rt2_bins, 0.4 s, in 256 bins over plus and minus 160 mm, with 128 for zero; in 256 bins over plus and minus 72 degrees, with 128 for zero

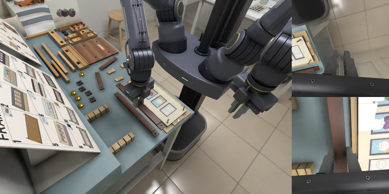R 449 30 81, 1 0 -100, -100 1 -1, 23. L 305 329 215, 1 0 -100, 35 94 0, 13. Base. Camera 742 344 634, -47 -44 -77, -74 67 7

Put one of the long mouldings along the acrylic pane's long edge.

0 86 121 123 128 128 128 225 128 128 128 128 128 128 226 128 128 128
